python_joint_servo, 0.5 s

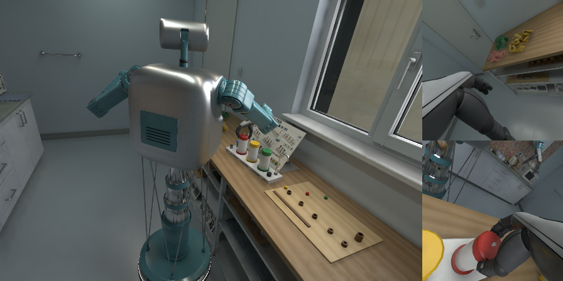R joints 50 30 -41 63 83 -88 -85, 490 -224 151, 0 -2 -100, -19 98 -2, 52, tips 15 14 124, 25 82 125, 6 81 125. L joints -22 47 46 124 62 -83 1, 329 482 281, 0 0 -100, -100 0 0, 96, tips 15 12 123, 21 -106 124, 4 -106 125. Torso joints 428. Base. Camera -847 -486 741, 85 31 -43, 38 -92 8
right.servo_j([0.869, 0.525, -0.710, 1.103, 1.445, -1.543, -1.478])
right.gripper.move(0.052)
right.move_thumb(0.015, 0.014, 0.124)
right.move_index(0.025, 0.082, 0.125)
right.move_middle(0.006, 0.081, 0.125)
left.servo_j([-0.382, 0.824, 0.800, 2.172, 1.077, -1.451, 0.013])
left.gripper.move(0.096)
left.move_thumb(0.015, 0.012, 0.123)
left.move_index(0.021, -0.106, 0.124)
left.move_middle(0.004, -0.106, 0.125)
torso.move(0.428)
base.move(0.000, 0.000, 0.000)

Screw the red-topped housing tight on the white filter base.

right.servo_j([0.519, 0.687, -0.573, 1.697, 0.920, -1.115, -0.197])
right.gripper.move(0.038)
right.move_thumb(0.017, 0.026, 0.123)
right.move_index(0.023, 0.073, 0.124)
right.move_middle(0.006, 0.075, 0.124)
left.servo_j([-0.382, 0.824, 0.799, 2.171, 1.076, -1.451, 0.013])
